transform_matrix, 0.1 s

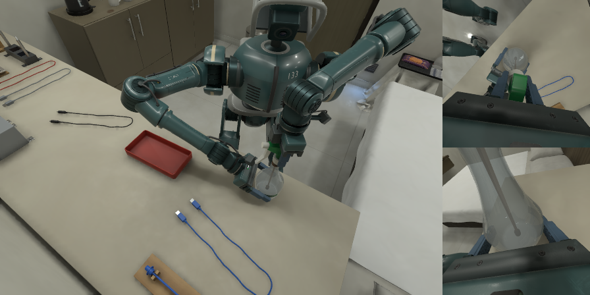R 424 1 36, 24 85 -47, 96 -27 0, 90. L 424 1 198, 0 1 -100, 100 9 0, 33. Base. Camera 815 -160 704, -63 -1 -77, -5 100 3
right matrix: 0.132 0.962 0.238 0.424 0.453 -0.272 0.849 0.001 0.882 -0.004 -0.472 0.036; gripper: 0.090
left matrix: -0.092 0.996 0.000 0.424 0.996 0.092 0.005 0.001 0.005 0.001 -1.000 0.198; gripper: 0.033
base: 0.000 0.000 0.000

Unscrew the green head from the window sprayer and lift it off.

right matrix: 0.132 0.962 0.238 0.424 0.453 -0.272 0.849 0.002 0.882 -0.004 -0.471 0.035; gripper: 0.102
left matrix: -0.046 0.999 -0.007 0.437 0.999 0.047 0.002 0.034 0.002 -0.007 -1.000 0.216; gripper: 0.000
